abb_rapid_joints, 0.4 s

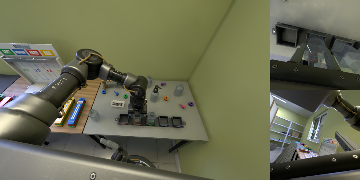R joints -20 3 -49 111 -37 18 -41, 154 172 265, 14 85 50, 78 -41 47, 110. L joints 83 4 -113 100 -67 -11 11, 424 43 83, 0 0 -100, 10 -100 0, 54. Torso joints 811. Base. Head 9 51. Camera 125 12 722, 63 10 -77, 15 -99 0
T_ROB_R: MoveAbsJ [-19.8,2.9,-49.2,110.7,-36.6,18.4,-41.3], vmax, fine, tool0;
T_ROB_R: g_MoveTo 110.0;
T_ROB_L: MoveAbsJ [83.3,3.7,-113.5,100.1,-67.5,-10.7,11.3], vmax, fine, tool0;
T_ROB_L: g_MoveTo 53.6;
Set_torso [811.2];
Set_base [0.0,0.0,0.0];
Set_head [8.8,50.5];

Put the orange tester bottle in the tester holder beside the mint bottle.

T_ROB_L: g_MoveTo 72.5;
